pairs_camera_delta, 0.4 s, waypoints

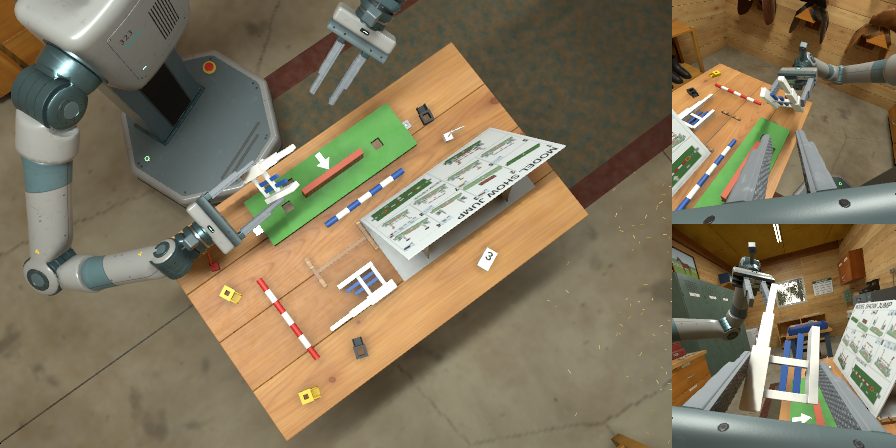R -155 -90 1270, 77 -64 7, 61 75 25, 89. L -24 -268 1187, -52 70 48, -85 -46 -25, 33. Base. Camera 2292, 1 -14 -99

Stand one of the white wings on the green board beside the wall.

R: position x=+0 y=-7 z=-1 rotation rx=+0.4 ry=+1.9 rz=-1.7 grip=-10 | L: position x=-50 y=+79 z=+9 rotation rx=-8.8 ry=-6.2 rz=+16.0 | base forward=+0 left=+0 turn_left=+0.0
